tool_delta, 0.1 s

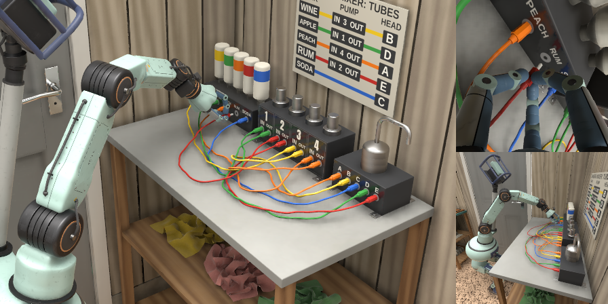R -1 918 1943, 60 69 40, 77 -36 -53, 8, tips 0 -14 146, 7 4 143, -12 8 147. Base. Camera 975, 1 48 88, 100 -1 0

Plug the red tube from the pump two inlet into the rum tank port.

R500500500500500500492t500505498i500500500m505492497 B500500500
